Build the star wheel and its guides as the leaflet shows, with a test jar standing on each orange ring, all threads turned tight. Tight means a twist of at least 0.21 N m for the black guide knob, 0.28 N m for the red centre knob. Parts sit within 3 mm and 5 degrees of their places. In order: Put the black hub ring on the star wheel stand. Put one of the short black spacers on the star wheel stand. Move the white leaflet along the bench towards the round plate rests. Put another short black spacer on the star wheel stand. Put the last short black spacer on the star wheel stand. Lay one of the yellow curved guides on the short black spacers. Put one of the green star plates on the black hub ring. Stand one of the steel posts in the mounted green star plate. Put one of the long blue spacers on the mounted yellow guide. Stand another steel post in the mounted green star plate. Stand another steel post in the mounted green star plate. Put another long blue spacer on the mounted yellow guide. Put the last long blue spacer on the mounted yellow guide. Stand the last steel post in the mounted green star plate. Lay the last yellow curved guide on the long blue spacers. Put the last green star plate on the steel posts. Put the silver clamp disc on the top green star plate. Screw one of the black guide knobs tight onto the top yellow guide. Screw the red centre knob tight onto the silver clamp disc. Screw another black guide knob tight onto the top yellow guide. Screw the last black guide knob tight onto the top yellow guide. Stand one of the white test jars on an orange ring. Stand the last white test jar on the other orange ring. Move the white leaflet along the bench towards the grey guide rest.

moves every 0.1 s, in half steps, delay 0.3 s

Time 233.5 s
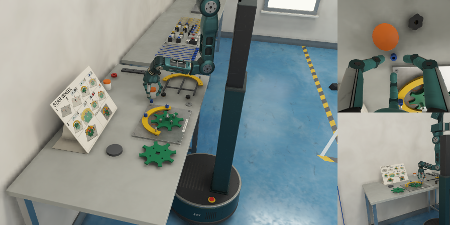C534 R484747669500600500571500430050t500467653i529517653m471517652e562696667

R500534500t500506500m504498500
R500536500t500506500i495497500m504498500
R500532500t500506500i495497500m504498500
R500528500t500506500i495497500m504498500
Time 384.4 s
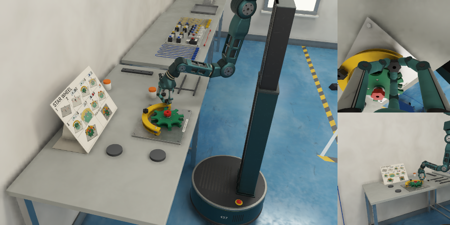C534 R508743644500600500600500494021t500483652i517510652m483510652e589695659

R501504498500614500500
R501502498500614500500
R498502499501606498500
R498498499501568498500
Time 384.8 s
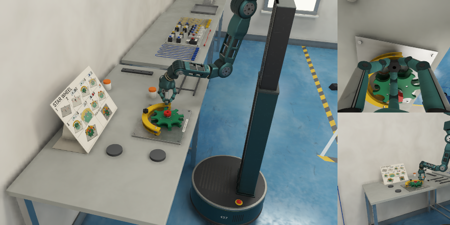C534 R508743644500600500579500438021t500483652i517510652m483510652e584694656

R499494497
R499494497500506500500
hold
hold
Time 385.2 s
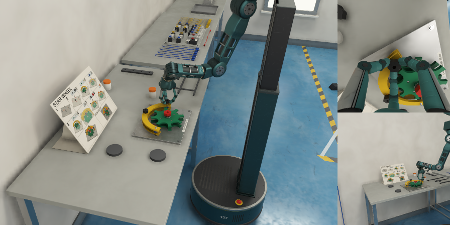C534 R508743644500600500529500404021t500482652i517510652m483510652e575691652

R502494494500488500500t500512494i484491492m516491491
R504494491500478500500t500504499i494497498m506497498
R506492487500482500500t500500499i501500500m499500500
R507492486t500500499i501501500m499501500
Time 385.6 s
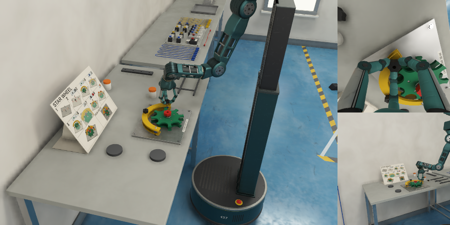C534 R508743644500600500529500404021t500482652i517510652m483510652e574691652

R506496487t500501499i502501500m498501500
Rt500502498i503502500m497501500
Rt500499498i505503500m495503500
Rt500497498i507504500m493504500
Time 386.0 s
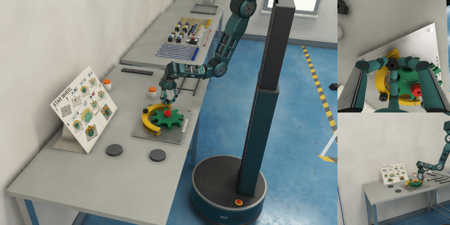C534 R509742643500600500538500407027t500475654i518510652m483510652e576692652

Rt500497498i505503500
Rt500497498
R506500499
R521500497t500500501
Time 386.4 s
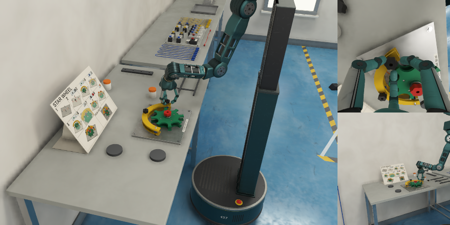C534 R509742642500600500538500408039t500471653i524514652m477513652e576692652

R538500494t500501501
R539500478t500503501
R527500460
R501500452t500506499
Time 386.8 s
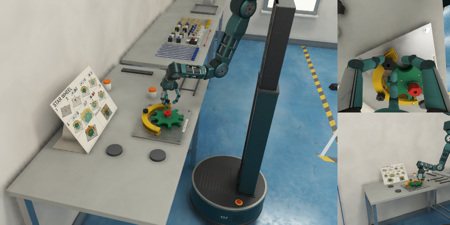C534 R512742642500600500538500408045t500467652i525515652m475515652e578692652

R477500456t500506499
R454500472t500505499
R445502497
R454502522t500498500
